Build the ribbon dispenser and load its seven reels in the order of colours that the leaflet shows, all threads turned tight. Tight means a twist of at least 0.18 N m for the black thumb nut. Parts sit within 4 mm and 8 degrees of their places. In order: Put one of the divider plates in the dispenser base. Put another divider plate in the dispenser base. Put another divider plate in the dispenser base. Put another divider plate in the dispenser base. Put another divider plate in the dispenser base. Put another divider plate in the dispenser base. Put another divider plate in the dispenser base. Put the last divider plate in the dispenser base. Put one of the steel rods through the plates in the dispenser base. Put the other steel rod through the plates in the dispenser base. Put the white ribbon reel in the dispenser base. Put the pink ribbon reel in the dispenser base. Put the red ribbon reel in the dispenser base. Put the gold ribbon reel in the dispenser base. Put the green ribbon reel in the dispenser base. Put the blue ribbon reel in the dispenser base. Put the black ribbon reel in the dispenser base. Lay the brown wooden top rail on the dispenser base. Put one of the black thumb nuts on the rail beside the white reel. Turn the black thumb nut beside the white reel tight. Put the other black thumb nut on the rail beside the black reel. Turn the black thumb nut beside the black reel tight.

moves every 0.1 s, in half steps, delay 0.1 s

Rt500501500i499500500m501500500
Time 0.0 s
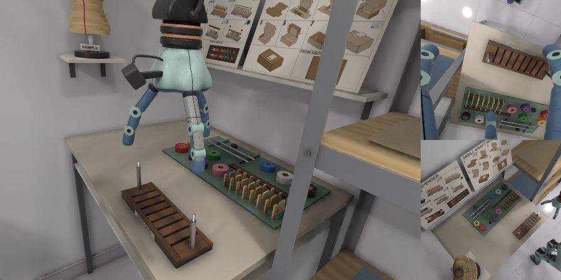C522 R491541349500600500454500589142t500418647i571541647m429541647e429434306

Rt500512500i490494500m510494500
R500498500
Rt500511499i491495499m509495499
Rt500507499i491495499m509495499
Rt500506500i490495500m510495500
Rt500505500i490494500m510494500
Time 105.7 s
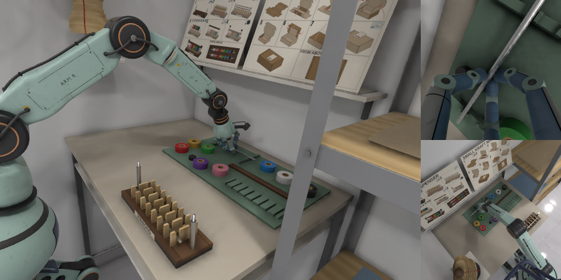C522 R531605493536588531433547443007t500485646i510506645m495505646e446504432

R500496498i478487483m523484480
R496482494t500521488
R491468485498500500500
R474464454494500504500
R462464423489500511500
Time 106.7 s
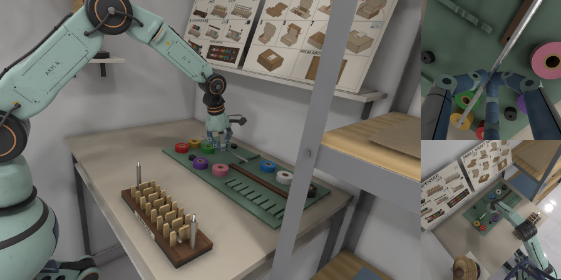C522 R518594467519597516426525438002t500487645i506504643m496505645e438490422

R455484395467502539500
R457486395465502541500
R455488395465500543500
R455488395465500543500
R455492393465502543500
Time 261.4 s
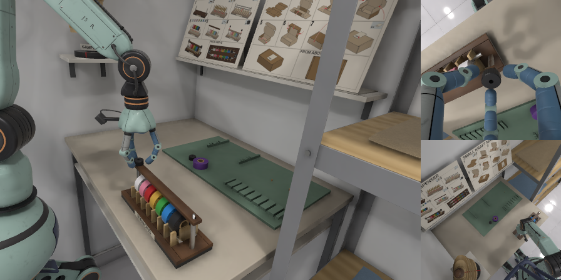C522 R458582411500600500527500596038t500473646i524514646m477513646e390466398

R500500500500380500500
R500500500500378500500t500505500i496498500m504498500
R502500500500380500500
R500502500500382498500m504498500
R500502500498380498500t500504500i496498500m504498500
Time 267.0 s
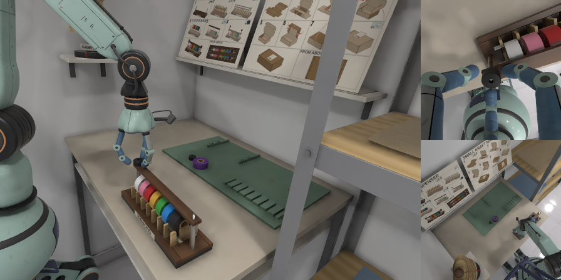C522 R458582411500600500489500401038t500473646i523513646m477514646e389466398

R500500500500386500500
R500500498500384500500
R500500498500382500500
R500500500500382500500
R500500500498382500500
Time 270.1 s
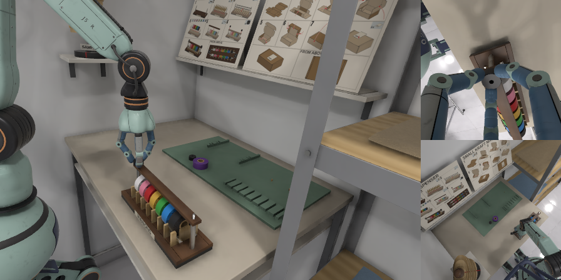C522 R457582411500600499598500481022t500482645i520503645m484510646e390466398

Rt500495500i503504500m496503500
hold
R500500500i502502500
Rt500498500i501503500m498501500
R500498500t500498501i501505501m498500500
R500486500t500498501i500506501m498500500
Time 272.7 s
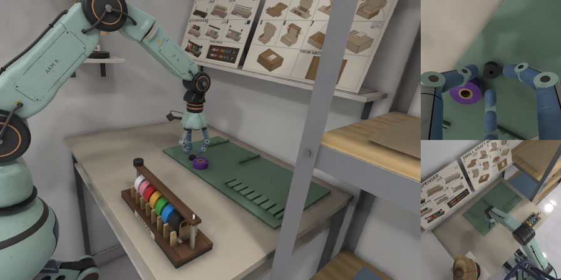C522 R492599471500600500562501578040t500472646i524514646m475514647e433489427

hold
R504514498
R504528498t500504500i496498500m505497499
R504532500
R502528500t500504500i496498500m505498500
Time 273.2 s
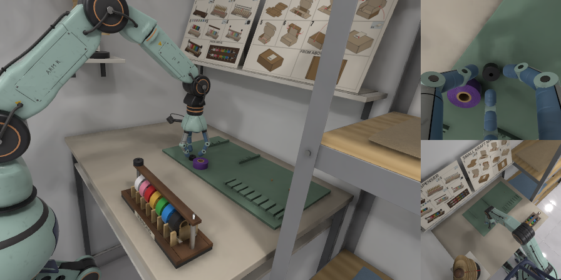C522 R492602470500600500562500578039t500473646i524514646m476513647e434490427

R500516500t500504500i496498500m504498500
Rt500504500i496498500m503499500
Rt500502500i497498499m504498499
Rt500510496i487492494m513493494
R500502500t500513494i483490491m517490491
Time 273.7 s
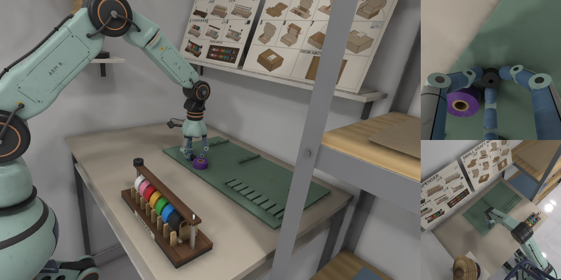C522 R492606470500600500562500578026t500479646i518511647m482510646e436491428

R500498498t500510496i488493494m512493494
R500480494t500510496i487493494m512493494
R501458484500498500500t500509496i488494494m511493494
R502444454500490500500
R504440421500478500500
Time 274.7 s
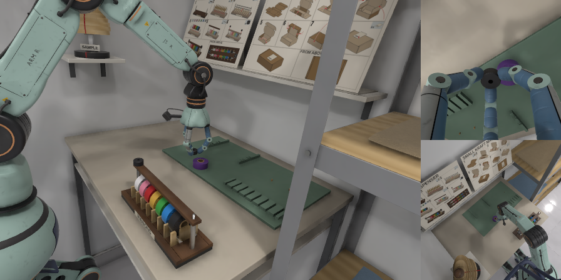C522 R494587444501600501534499594022t500480646i517510646m484509646e426479413

R507466387498442500500
R507468387496440500500
R507470387496442500500
R507472385498442500500
R509474385498442500500
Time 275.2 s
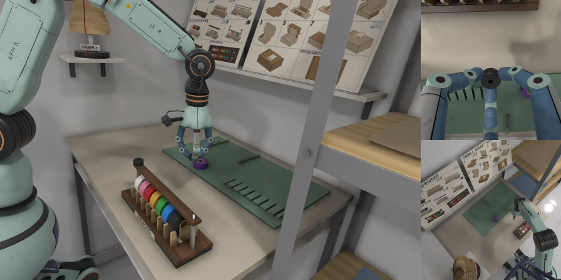C522 R496578413500600501482499598022t500480646i517509646m484509646e419473403

R509476385496444500500
R509476385496446500500
R507480385498452500500
R507484385498456500500
R509488385498462500500
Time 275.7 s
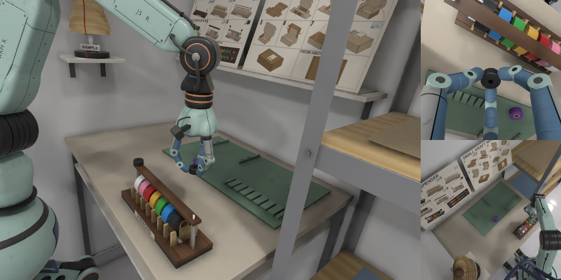C522 R498571382500600501437499577022t500480646i517509646m484509646e419472397

R509494393498472500500
R506510421498484500500
R502520454
R503516482
R502506496
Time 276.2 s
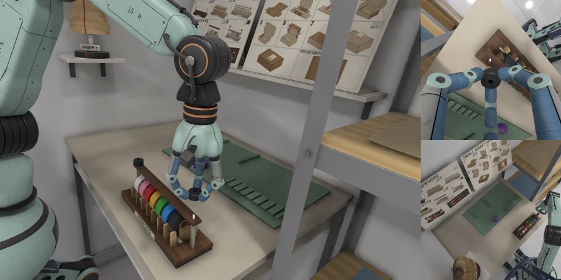C522 R499572358500600501421499562022t500480646i517509646m484509646e425475389

hold
hold
R500514502
R500530502
R500536502
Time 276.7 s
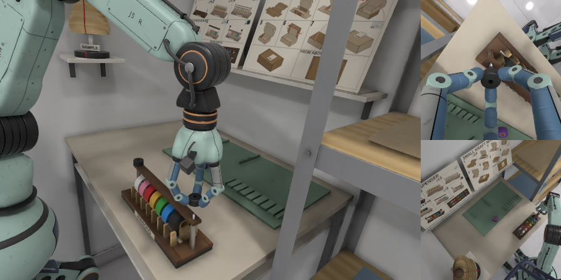C522 R500575358500600500421500562022t500480646i517509646m484509646e426475389

R500534502i486493493m512491493
R500524500
R500512500
R500508500
R500508500
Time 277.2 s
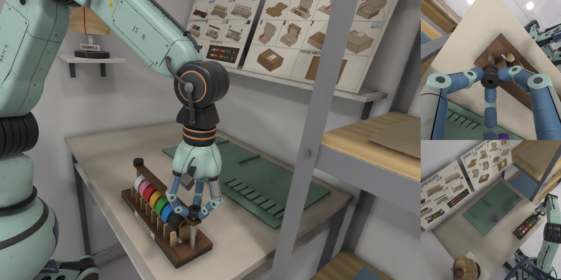C522 R500581358500600500421500562022t500480646i517510646m484508646e429477388

R500506500
hold
hold
R500502500
R500504500500510498500
R500502500500550498500
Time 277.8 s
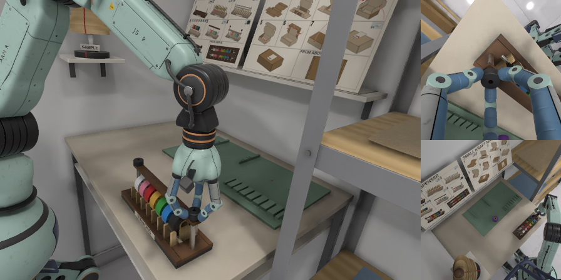C522 R500582358500600500422500563022t500480646i517510646m484509645e429477388

R500502500500594500500
R500502500500614500500
R500502500502620500500
R498502500502620500500
R498502500502618500500
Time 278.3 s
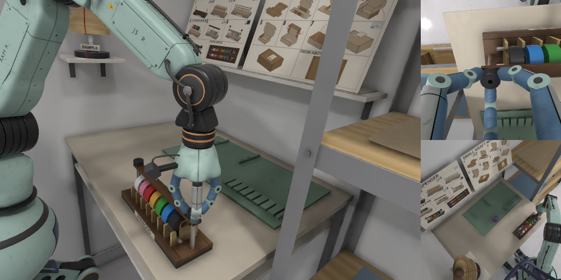C522 R500582358501600500502500600022t500480646i516509645m484508645e429477388

R498502500502618500500t500512495i486492493m514491493
R498502500502620500500
R498502500502622500500
R498502502502620500500
R498502502502620500500
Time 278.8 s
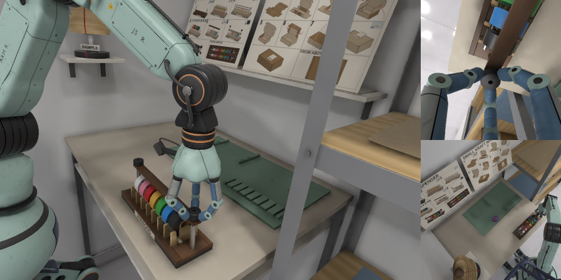C522 R500582358501600500591499541022t500481646i516510645m483509646e429477388

R498502502502618500500t500510495i488492493m514491492
R498502502502620500500
R498502502502620500500
R498502504502620500500
R498502504502620500500t500511495i486491492m515490491
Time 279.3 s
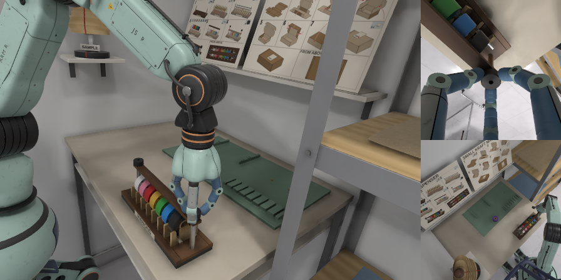C522 R499582358501600500577499436022t500481645i516510646m484509646e429477388

R500502504502618500500i485490492m516489491
R500502504502620500500t500511495i484490491
R500502504502620500500
R500502504502622500500m516488491
R500500502502620500500
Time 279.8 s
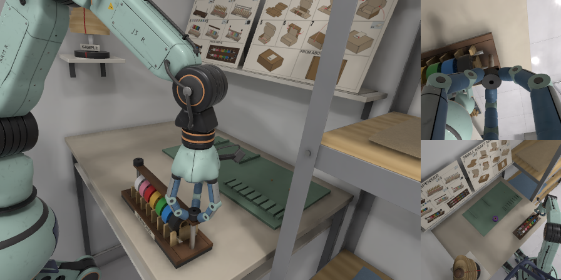C522 R499582358500600500477500403022t500481645i517510646m485510645e429477388

R502500502500620500500
R502502502500622500500
R502502502500620498500t500509496i487493494m511491494
R502500502502620498500t500503499i495498498m504497498
R502500502502612500500t500499500i501501500m499501500
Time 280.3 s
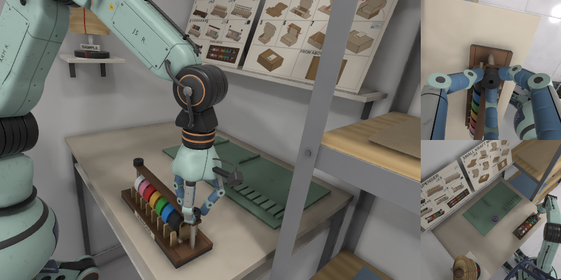C522 R499582358501600500402500479022t500481645i517509646m485509645e429477388

R502502500500568500500t500497500i502502500m497502500
R500502500500526500500t500496500i503502500m496502500
hold
Ri502501500
R500500500500490500500t500498500i502501500m496501500
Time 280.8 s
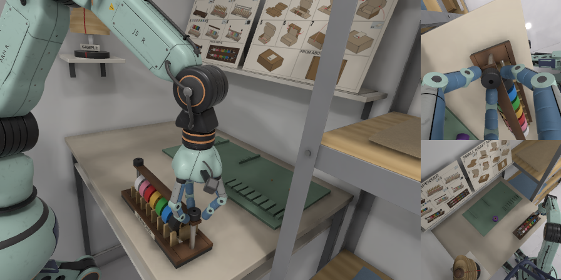C522 R499583358500600500402500522031t500476646i521511646m481512646e429477388

R500498500500450500500t500498501i502502501m496501501
R500498500498406500500t500498501
R500496498498384500500t500498501m498501501
R500496498500380500500
R500498498500380500500
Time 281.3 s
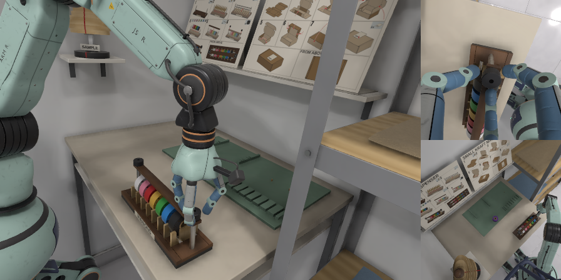C522 R499582358500600500411500454037t500474647i523513647m477513647e429477388

R500500498498382500500
R500500500498380500500
R500500500500378500500
R500500500500382502500
R500500500498380502500
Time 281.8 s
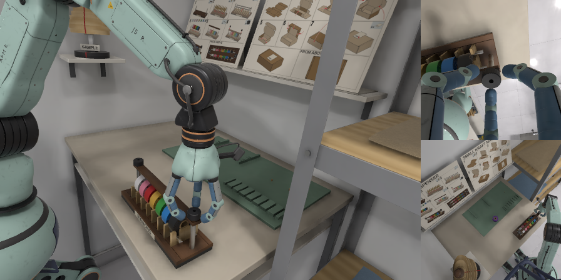C522 R499582358501600500503500400037t500473647i523513647m477513647e429477388

R500500500500382500500
R500500500500380500500
R500500498500378500500
R500500500498380500500
R500500500498382500500
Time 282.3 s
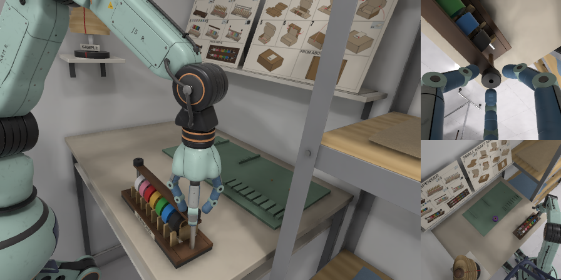C522 R499582358501600500591500459037t500473647i523513647m477513647e429477388

R500500500498380500500
R500500498500380502500
R500500498500380502500
R500500500498382500500
R500500500498382500500
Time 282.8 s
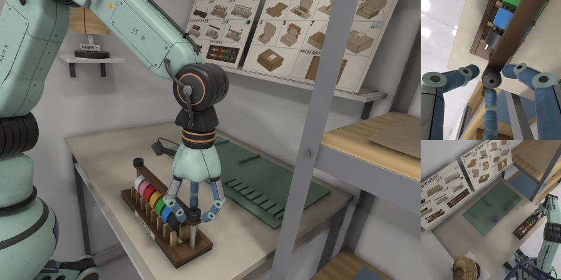C522 R499582358500600500577500564037t500473647i523513647m477513647e429477388

R500500500498378500500
R502500500500380500500t500505500i495497500m504497500
R500500500500382500500
R500502500498380500500t500505500i495497500m505497500
R500502502498380500500t500503499i496497498m504498499
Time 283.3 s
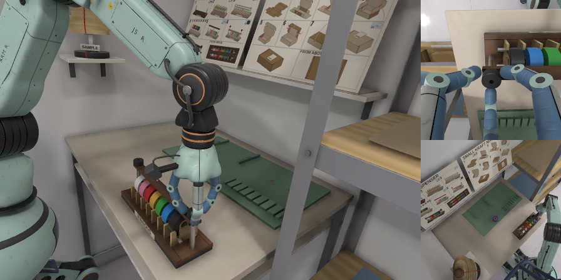C522 R499582358501600500476500597029t500477647i519511647m480511647e429477388

R500500502498396500500t500510496i488493494m512493494
R500500500500480500500t500515493i481489489m519489489
R500500498500568500500t500511495i485491492m515492492
R500500498500612500500t500509496i488493494m512494494
R500500500502620500500t500507497i490493495m510494495
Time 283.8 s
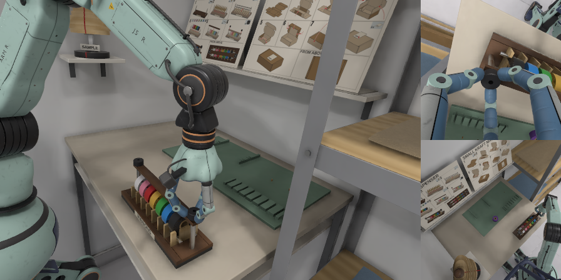C522 R500582358500600500458500591022t500481645i516510646m483509646e429477388

R500500500502620500500t500509497i488492494m512493494
R500500498500620500500t500510496i486492493m514492493
R500500498500622500500t500511495i485491492
R500500500502620500500t500510495i485492492
R500500500502620500500t500509496i486492493m513492494
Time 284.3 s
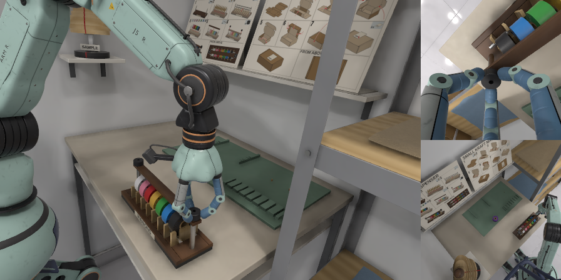C522 R500582358500600500564500577022t500481646i517510646m484510646e429477388

R500500500500620500500
R500500500500618500500i487493493m512493494
R498500500500620498500i487493494
R498500500500622498500t500508496i488493494m511493494
R500500500502618500500t500508497
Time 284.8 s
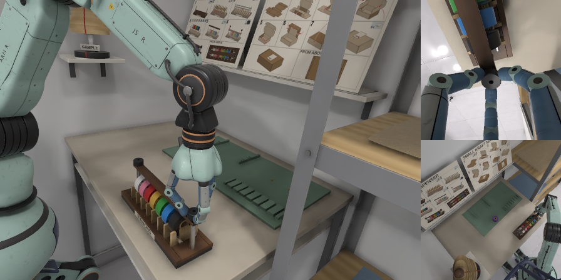C522 R499582358501600499597499476022t500481646i517510646m484510646e429477388

R500500500502618500500t500507497i488493494m510493495
R500500500502620500500
R500500500500620500500i488494494
R500500500500620500500
R500500500500620498500
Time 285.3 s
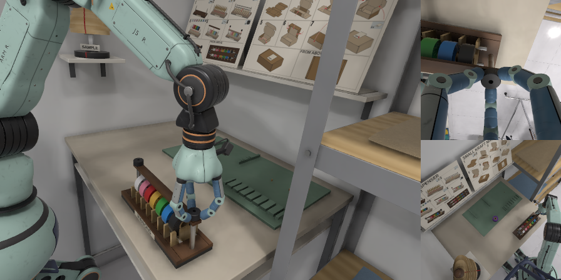C522 R500582358500600500521500402022t500481646i517509646m483509646e429477388

R500500500500622498500
R500500500502620500500
R500500500502618500500
R500500500500618500500
R500500500500622500500t500506497i491496496m508496496
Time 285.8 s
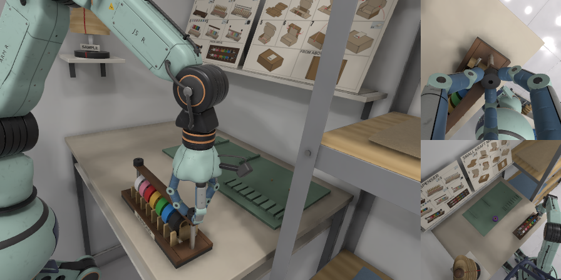C522 R500582358500600500421500439022t500481646i517510646m483509646e429477388

R500500500500620500500t500502499i497498499m503499499
R500500500500610500500t500499500i501500500m499500500
R500500500500570500500t500497500i503502500m497501500
Rt500495500i504503500m496502500
R500500500500504500500t500494500i505504500m494503500
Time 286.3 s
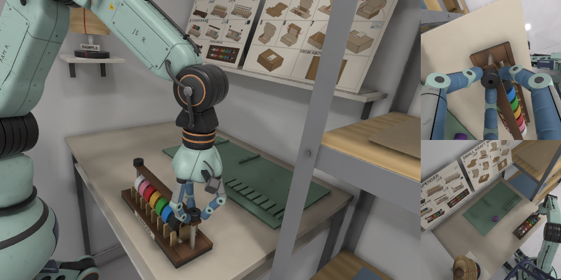C522 R499582358500600500402500521027t500478646i519510646m481511646e429477388

hold
Rm497502500
R500500500500492500500
R500500500500450500500
R500500500500404500500
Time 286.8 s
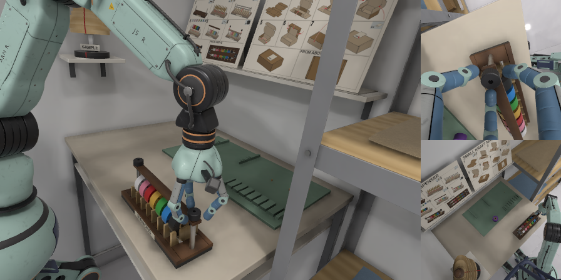C522 R499582358500600500401500515038t500473646i523514646m476513646e429477388

R500498500498384500500
R500498500498382500500
R500500500500382500500
R500500500500382500500
R500500500500380500500
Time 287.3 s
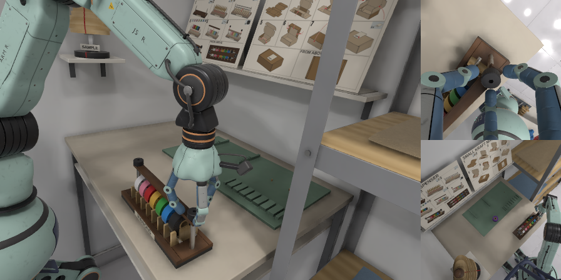C522 R500582358500600500440500420038t500473646i523514646m476514646e429477388

R500500500500382500500
R500500500498380500500
R500500500498380500500
R500500500500382502500
R500500498500382502500
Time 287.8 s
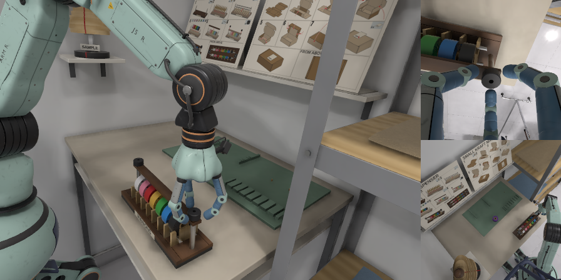C522 R499582358501600500546499411038t500473646i523514646m476514646e429477388

R500500498500380500500
R500500500498380500500
R500500500498380500500
R500500500500380500500
R500500500500380500500
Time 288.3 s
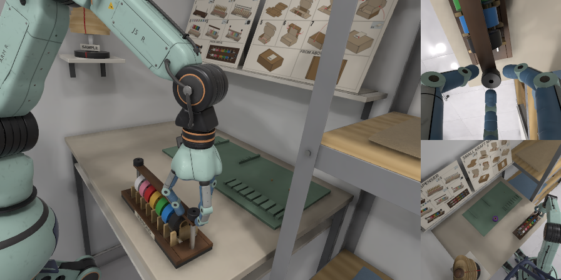C522 R499582358500600500600500503038t500473646i523514646m476514646e429477388

R500500500498382500500
R500500500498380500500
R500500500498380500500
R500500500498378502500
R500500500498380502500t500504500i496498500m503498500
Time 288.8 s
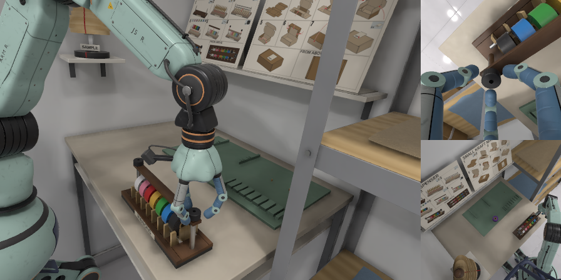C522 R499582358501600500542500591038t500473646i523514646m476514646e429477388

R502502500500380500500
R502502500500382500500i496498500m503498500
R500500500498382500500t500504500i496497500m504498500
R500500500498396500500
R500500500500480500500t500503500m504498500
